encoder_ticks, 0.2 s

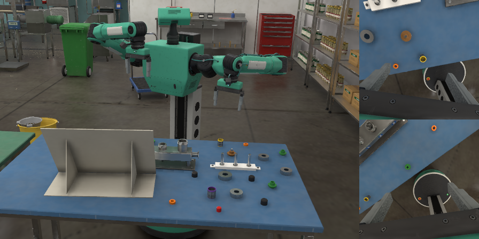R joints 117 2 -89 76 -65 98 -105, 541 106 1202, 0 0 -100, 0 -100 0, 110. L joints 37 99 -24 114 105 -97 27, 407 529 1074, 0 -6 -100, 10 -99 6, 110. Torso joints 611. Base. Camera 2018 1211 1634, -81 -47 -34, -51 86 2
3375,2073,1035,2907,1313,3165,858,110,2468,3170,1770,3343,3238,940,2351,110,611,0,0,2048

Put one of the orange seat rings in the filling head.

3375,2074,1035,2908,1313,3165,858,110,2563,3154,1685,3350,3229,932,2359,110,611,0,0,2048
